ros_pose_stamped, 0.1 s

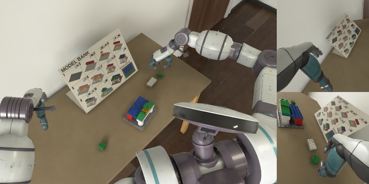R 789 -76 55, -1 0 -100, 16 99 0, 21, tips 24 30 133, 25 87 136, 9 54 93. L 498 552 332, 0 1 -100, -100 0 0, 119, tips 22 14 152, 30 -130 154, 6 -130 154. Base. Camera -93 308 1240, 53 -15 -84, -28 -96 0
right_pose: {position: {x: 0.7886, y: -0.0760, z: 0.0554}, orientation: {x: -0.079, y: -0.997, z: -0.001, w: 0.003}}
right_gripper: {position: 0.0207}
right_thumb: {thumb_x: 0.0240, thumb_y: 0.0296, thumb_z: 0.1329}
right_index: {index_x: 0.0250, index_y: 0.0872, index_z: 0.1356}
right_middle: {middle_x: 0.0087, middle_y: 0.0542, middle_z: 0.0927}
left_pose: {position: {x: 0.4977, y: 0.5520, z: 0.3323}, orientation: {x: -0.707, y: 0.707, z: 0.002, w: 0.002}}
left_gripper: {position: 0.1190}
left_thumb: {thumb_x: 0.0215, thumb_y: 0.0135, thumb_z: 0.1519}
left_index: {index_x: 0.0299, index_y: -0.1297, index_z: 0.1536}
left_middle: {middle_x: 0.0058, middle_y: -0.1302, middle_z: 0.1545}
base: {forward: 0.0000, left: 0.0000, turn_left: 0.000}

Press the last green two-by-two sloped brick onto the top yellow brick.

right_pose: {position: {x: 0.7880, y: -0.0760, z: 0.0552}, orientation: {x: -0.079, y: -0.997, z: 0.000, w: 0.003}}
right_gripper: {position: 0.0206}
right_thumb: {thumb_x: 0.0240, thumb_y: 0.0295, thumb_z: 0.1329}
right_index: {index_x: 0.0246, index_y: 0.0872, index_z: 0.1355}
right_middle: {middle_x: 0.0087, middle_y: 0.0543, middle_z: 0.0928}
left_pose: {position: {x: 0.4977, y: 0.5519, z: 0.3321}, orientation: {x: -0.707, y: 0.707, z: 0.002, w: 0.002}}
